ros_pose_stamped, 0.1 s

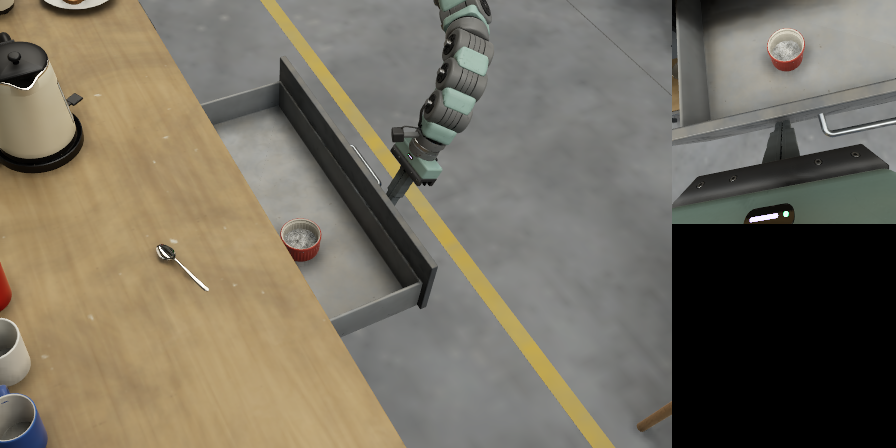R 282 340 821, 42 0 -91, 0 -100 0, 0. Base. Camera 1008 1246 2147, -35 -53 -78, -88 47 7
pose: {position: {x: 0.2818, y: 0.3397, z: 0.8206}, orientation: {x: 0.977, y: 0.001, z: 0.214, w: 0.001}}
gripper: {position: 0.0000}
base: {forward: 0.0000, left: 0.0000, turn_left: 0.000}

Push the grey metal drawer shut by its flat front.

pose: {position: {x: 0.2898, y: 0.3401, z: 0.8205}, orientation: {x: 0.976, y: 0.001, z: 0.216, w: 0.001}}
gripper: {position: 0.0050}
base: {forward: 0.0002, left: 0.0000, turn_left: 0.000}
